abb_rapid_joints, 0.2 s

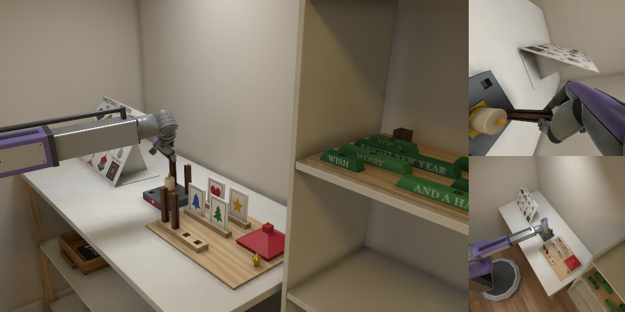R joints -6 93 216 45 -74 -119, 799 217 939, 52 18 -83, -32 95 1, 0, tips 15 36 121, 16 62 122, 7 33 70, -8 29 64, -17 31 57. Torso joints 578. Base. Camera 371 -1199 1494, 41 84 -35, 90 -43 1
MoveAbsJ [-6.5,92.9,216.4,45.5,-74.3,-118.7], vmax, fine, tool0;
g_MoveTo 0.0;
Set_thumb [15.2,35.7,120.9];
Set_index [15.8,61.6,122.1];
Set_middle [7.2,32.6,69.8];
Set_ring [-8.2,28.8,64.3];
Set_little [-17.1,31.4,56.6];
Set_torso [578.4];
Set_base [0.0,0.0,0.0];

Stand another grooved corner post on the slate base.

MoveAbsJ [-6.5,92.3,216.5,45.6,-73.9,-119.2], vmax, fine, tool0;
g_MoveTo 0.6;
Set_thumb [19.7,65.6,104.9];
Set_index [22.8,26.9,106.1];
Set_middle [7.1,32.8,69.6];
Set_ring [-8.6,29.1,63.1];
Set_little [-16.5,31.4,57.3];
Set_base [0.0,0.2,0.0];
